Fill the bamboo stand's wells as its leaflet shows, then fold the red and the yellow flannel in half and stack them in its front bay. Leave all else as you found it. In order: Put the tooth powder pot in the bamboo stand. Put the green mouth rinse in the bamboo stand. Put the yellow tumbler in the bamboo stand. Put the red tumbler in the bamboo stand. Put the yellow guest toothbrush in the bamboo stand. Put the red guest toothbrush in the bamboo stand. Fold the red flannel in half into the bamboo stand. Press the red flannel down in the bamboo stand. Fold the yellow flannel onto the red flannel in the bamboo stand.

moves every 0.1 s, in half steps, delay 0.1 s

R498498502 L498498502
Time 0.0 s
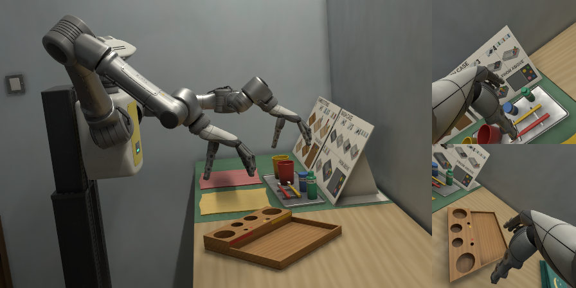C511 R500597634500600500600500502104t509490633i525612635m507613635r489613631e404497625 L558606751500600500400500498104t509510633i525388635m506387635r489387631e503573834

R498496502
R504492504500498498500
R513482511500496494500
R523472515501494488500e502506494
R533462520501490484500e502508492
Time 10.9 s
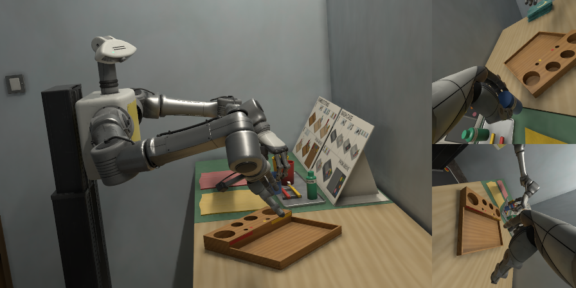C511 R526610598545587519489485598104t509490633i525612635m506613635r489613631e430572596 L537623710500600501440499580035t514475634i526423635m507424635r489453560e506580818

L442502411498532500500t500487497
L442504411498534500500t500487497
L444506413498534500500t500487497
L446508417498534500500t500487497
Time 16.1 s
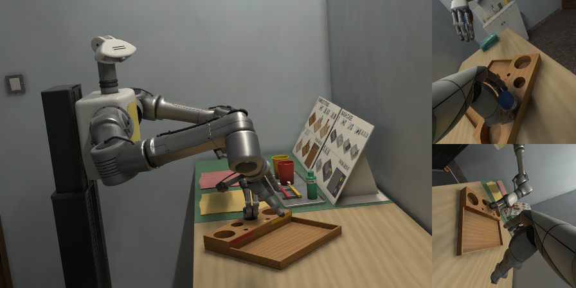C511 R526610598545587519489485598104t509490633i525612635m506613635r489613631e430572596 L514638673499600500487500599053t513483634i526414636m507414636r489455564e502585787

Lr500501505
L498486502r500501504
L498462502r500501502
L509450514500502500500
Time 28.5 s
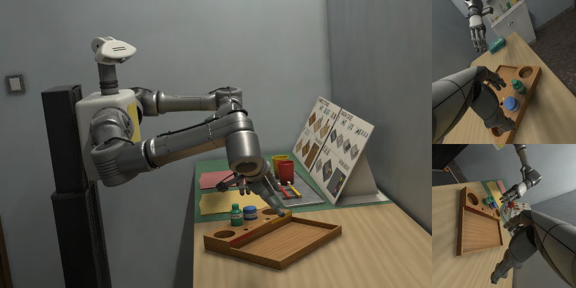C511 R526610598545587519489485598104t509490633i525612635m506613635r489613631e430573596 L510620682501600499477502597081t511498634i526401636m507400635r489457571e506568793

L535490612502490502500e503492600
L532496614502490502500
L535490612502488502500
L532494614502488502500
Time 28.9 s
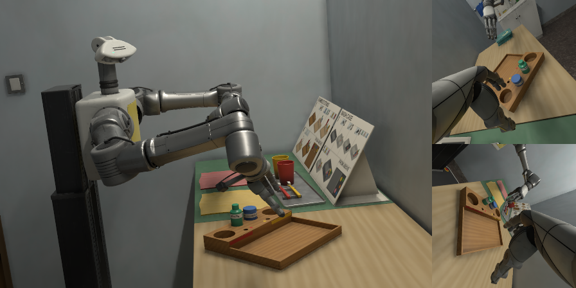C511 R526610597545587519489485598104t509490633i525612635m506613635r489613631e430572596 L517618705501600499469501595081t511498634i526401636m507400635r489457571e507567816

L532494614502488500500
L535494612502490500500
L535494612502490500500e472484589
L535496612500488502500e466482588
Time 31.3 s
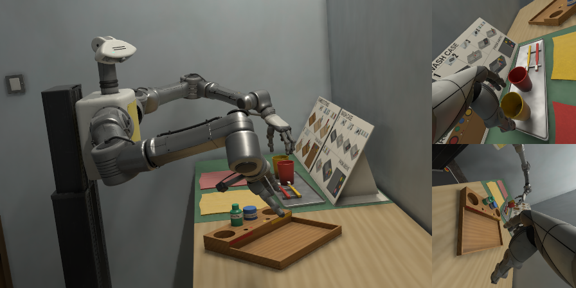C511 R526610598545587519489485598104t509490633i525612635m506613635r489613631e430573596 L554626817500600500432500573081t511498634i526401636m507400635r489457571e467560887

L498516502t500499500i500501500m500502500
L498532502t501496500i500504500m500505500
L498542502t501493500
L498542502t501496500i500504500m500505500
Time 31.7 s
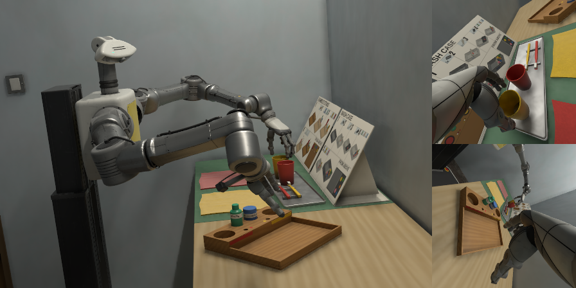C511 R526610598545587519489485598104t509490633i525612635m506613635r489613631e430573596 L554631818500600500432500573076t511496634i526403636m507403635r489457571e467562886

L498534502t501496500i500504500m500505500
L498518502t501496500i500504500m500505500
L498506502t499500500i499500500m500501500
Lt500495500i499502500m500502500
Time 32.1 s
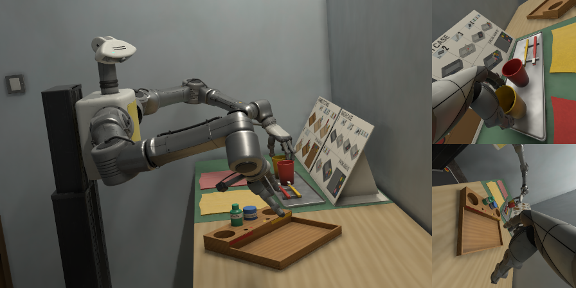C511 R526610598545587519489485598104t509490633i525612635m506613635r489613631e430573596 L554637818500600500432500573066t512490634i526408636m507409636r489457571e468565886

Lt500499500i500501500m500501500
Lt500498500i500501500
Lt500492500i500504500m500504499r500499498
Lt500499500i500501500m500502500r500500501
Lt500501500i500504500m500501500r500500501
Lt500497500i500501500m500502500r500500501
Lt501490499i500503500m500504499r500500498
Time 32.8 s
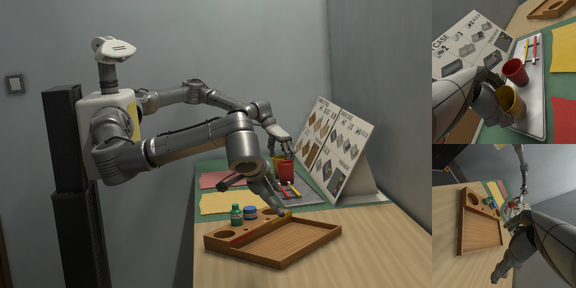C511 R526610598545587519489485598104t509490633i525612635m506613635r489613631e430573596 L554637818500600500432500573062t512489634i525410636m507411635r489457571e468565886

Lt501484499i500505500m500507499r500500497
Lt501485499r500500497
L498496502t501485498i499508499m500509498r500500497
L498476500t501486498r500500497
L496454500t501486498r500500497
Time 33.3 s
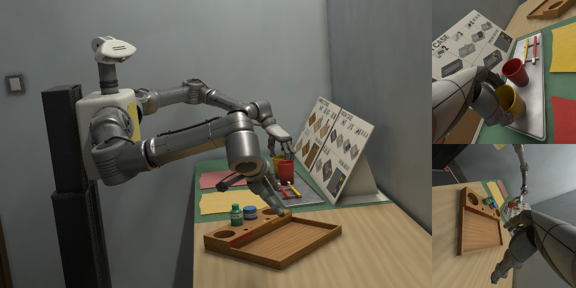C511 R526610598545587519489485598104t509490633i525612635m506613635r489613631e430573596 L554637818500600500432500573059t513485634i526410636m507411635r489456568e468565886

L496430494t501485498m500508499r500500497
L495412486500502500500t501485498r500499497
L493402470500504500500t501485498r500499497e508452490
L490402453500506500500t501485499r500499497
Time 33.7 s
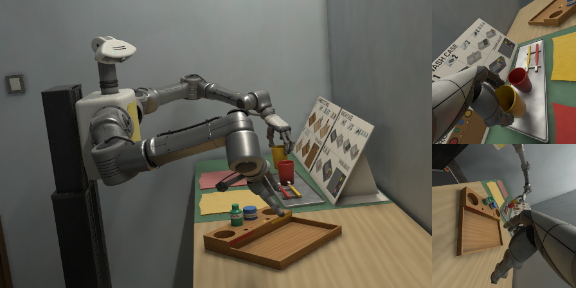C511 R526610598545587519489485598104t509490633i525612635m506613635r489613631e430573596 L554624816500600500432500573059t513486634i526411635m507412635r489456564e467559886

L487406439500508500500t501485499r500499498
L485412429500508500500t501485499
L484422419500508502500t501484498r500498499
L484430411500508502500t501484498
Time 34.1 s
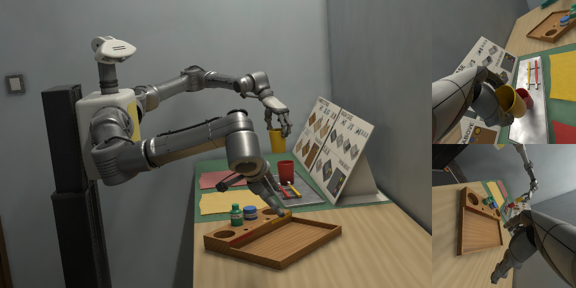C511 R526610598545587519489485598104t509490633i525612635m506613635r489613631e430573596 L552604804501600500436500577059t513486634i526411635m507412635r489455561e471551883

L483436407500508500500t501484498e544472454
L481442405498508500500t501485498e545472450
L481450401498508500500t501485498e547476444
L481456399500508500500t501485498e549480438
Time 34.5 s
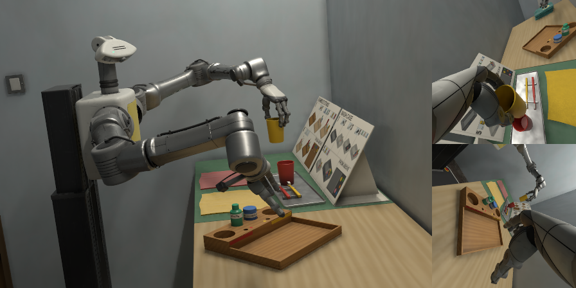C511 R526610598545587519489485598104t509490633i525612635m506613635r489613631e430572596 L549591784500600500440500580059t513486634i526411635m507412635r489453560e479545874

L481460397500510500500t501485498e547482436
L479466395498510500500t501485498e547484430
L479474393498508500500t501485499e546486426
L479478391498508498500t501485499e544486420
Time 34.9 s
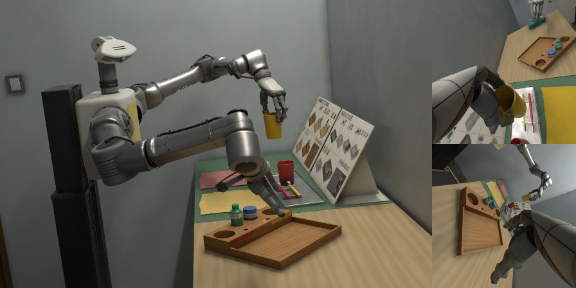C511 R526610598545587519489485598104t509490633i525612635m506613635r489613631e430572596 L545583762499600500446499584059t513486634i526411635m507412635r489453560e489540860

L479486391498510498500t501485499
L479492391498510500500t501484498
L479498393498508500500t501485498
L477504391498508498500t501485498
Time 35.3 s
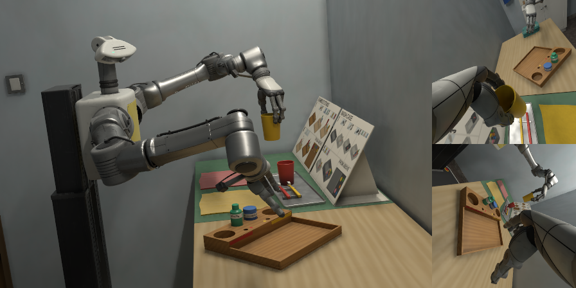C511 R526610598545587518489485598104t509490633i525612635m506613635r489613631e430572596 L541580741500600500451500587059t513486634i526411635m507412635r489453560e497538843

L477516393498510498500t501485498e529506405
L479524395498510500500t501485498
L481534397498508500500t501485498
L481548403498508498500t501485498
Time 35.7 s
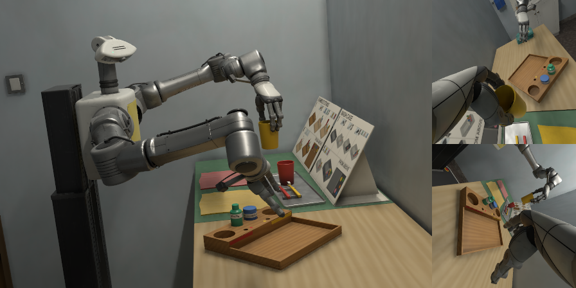C511 R526610598545587518489485598104t509490633i525612635m506613635r489613631e430572596 L537583714499600500458500591059t513486634i526411635m507412635r489453560e503538824

L482560411498508498500t501485499
L484572419498508498500t501485499
L487584433498506498500t501485499e507552430
L489594445498506498500t501484498e505558440
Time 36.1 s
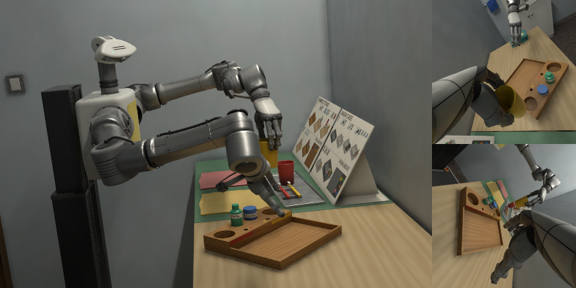C511 R526610598545587518489485598104t509490633i525612635m506613635r489613631e430572596 L533595695499600500463500593059t513486634i526411635m507412635r489453560e506546806

L492600462t501484498e502562456
L493602476498504500500t501485498
L497586488t501485498
L498562496t500485498
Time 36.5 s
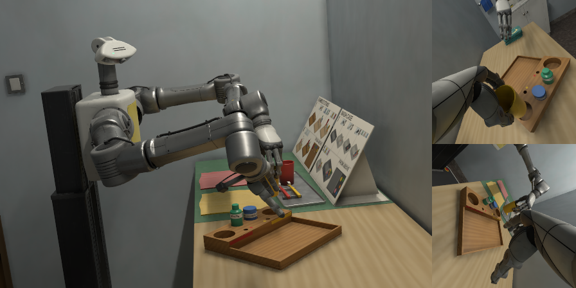C511 R526611598545587519489485598104t509490633i525612635m506613635r489613631e430573596 L532613685499600500466500594059t513486634i526411635m507412635r489453560e507558796

L496532502t500485498
L498508504t500485498
Lt500485498
Lt500485498
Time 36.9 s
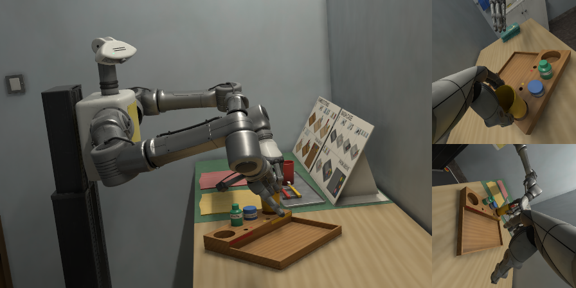C511 R526610598545587519489485598104t509490633i525612635m506613635r489613631e430573596 L531624684499600500467500594059t513486634i526411635m507412635r489453560e507564795

L498498502500500498500t500485499
L498502502t500485499
L500504502502500498500t500485499
L500504502t500484498
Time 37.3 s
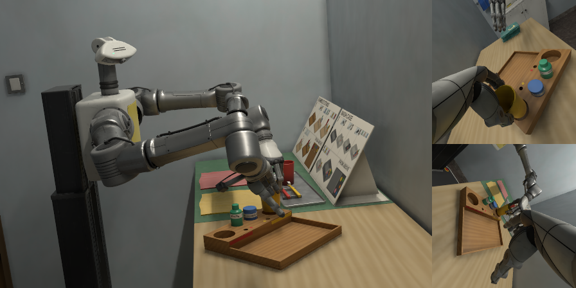C511 R526610598545587519489485598104t509490633i525612635m506613635r489613631e430573596 L531625684500600500467500594059t513486634i526411635m507412635r489453560e507564795

L498504502t500484498
L498508502t500484498
L498510502t500485498
L498514502t500485498
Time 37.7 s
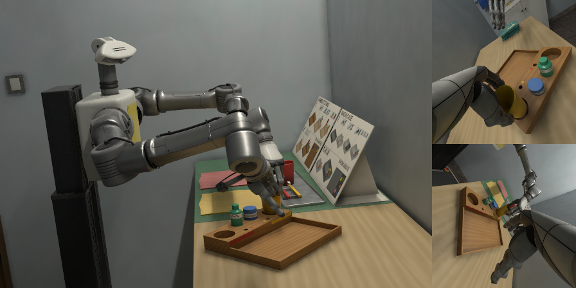C511 R526610598545587519489485598104t509490633i525612635m506613635r489613631e430573596 L532627684500600501467500594059t513486634i526411635m507412635r489453560e507565795

L496518502t500485498
L496524502t500485498
L498526504t500485498
L500524504t500485498
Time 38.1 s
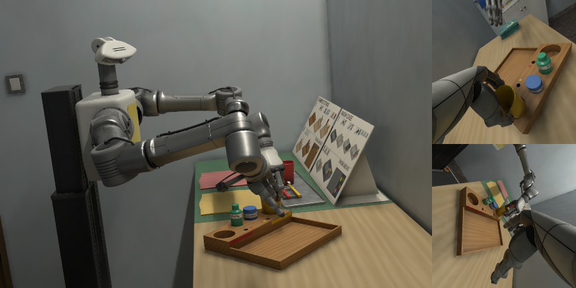C511 R526610598545587519489485598104t509490633i525612635m506613635r489613631e430573596 L532632684500600501467500594059t513486634i526411635m507412635r489453560e506568794

L498518502t500485498
L496512502t500485498
L498506502t500485498
L498502502t500485498
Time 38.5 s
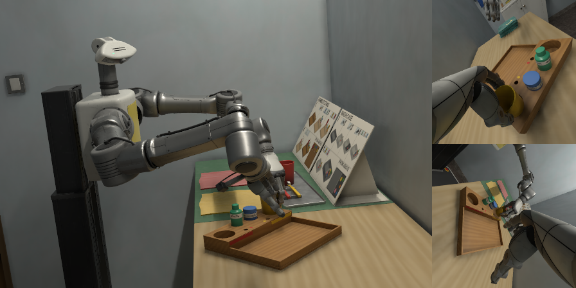C511 R526610598545587519489485598104t509490633i525612635m506613635r489613631e430573596 L532636684500600501467500594059t513486634i526411635m507412635r489453560e506571794

Lt500485498
Lt500485499
Lt500485499
Lt500488499i499505500m500505499
Lt500496500i500502500m500502500
Lt500500499i500499500m500499500
Lt500501500
Li500499500m500499500
Lt500501500i500499500m500499500
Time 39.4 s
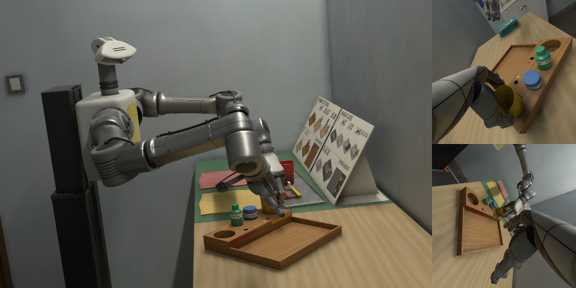C511 R526610598545587519489485598104t509490633i525612635m506613635r489613631e430573596 L532636684500600501467500594062t512488634i526410635m507411635r489453560e506572794

Lt500502500i500497500m500497500
Lt499507500i500494500m500494500r500501503
Lt499509500i500491500m500491500r500501506
hold
Lr500501506
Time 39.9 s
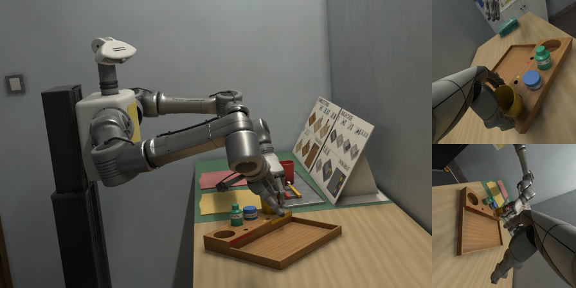C511 R526610598545587519489485598104t509490633i525612635m506613635r489613631e430573596 L532636684500600501467500594077t511496634i526402635m507403635r489454564e506572794

Lm500498500r500502505
L498494502r500502504
L498472502e500480494
L498450506500502498500r500500501e502462500
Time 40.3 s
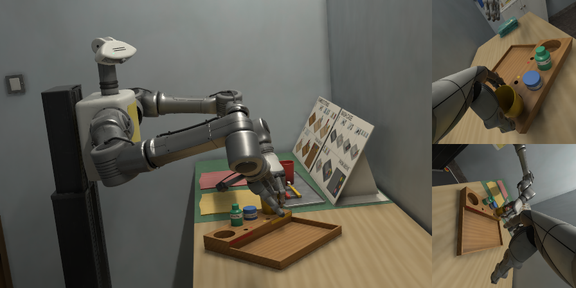C511 R526610598545587519489485598104t509490633i525612635m506613635r489613631e430573596 L532635684500600501467500594082t511498634i526400635m507400635r489456570e506572794

L503444528500504498500r500500501
L509454555500508500500
L516462581500510502500
R498496504 L519472599500512502500
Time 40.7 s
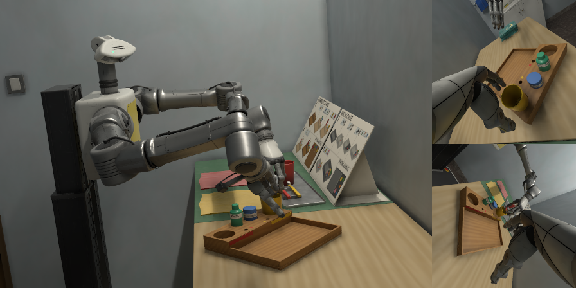C511 R526610597545587519489485598104t509490633i525612635m506613635r489613631e430572596 L533625691501600500471500596082t511498634i526400635m507400635r489456571e507564800

L521480609500512502500
Re506506502 L521482609500512502500e494482586
L521484607502512502500
L523486607502510500500
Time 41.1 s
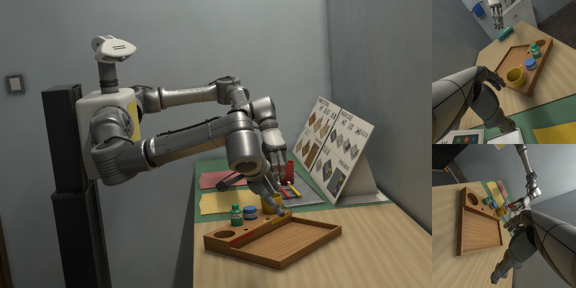C511 R526610598545587519489485598104t509490633i525612635m506613635r489613631e430572596 L538621713501600500479501598082t511498634i526400635m507400635r489456571e507560820

L523490609500510502500
L523490611500510502500
L523492611502510502500
L523490611502510500500e475496565
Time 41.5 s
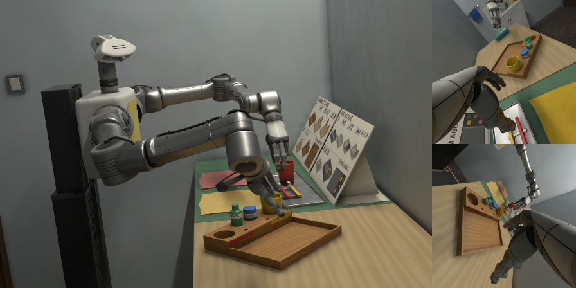C511 R526610598545587519489485598104t509490633i525612635m506613635r489613631e430572596 L543619733501600499485501599082t511498634i526400635m507400635r489456571e503559838

L521494611502512502500e473500561
L521496611502512502500e475506553
L523498611500510502500e476508549
Re504498502 L523500611500510502500
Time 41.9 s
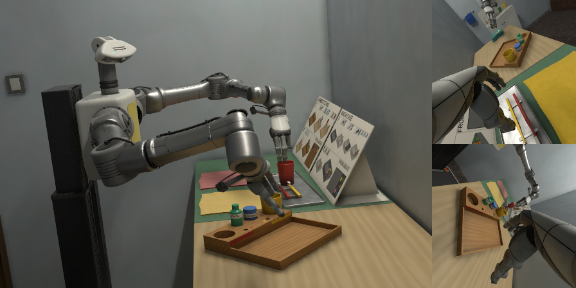C511 R526610598545587519489485598104t509490633i525612635m506613635r489613631e430573596 L548618758501600500494500600082t511498634i526400635m507400635r489456571e497559852

L523502611502512500500
L523508609502512500500
L521520605502510502500
L519526595500510502500
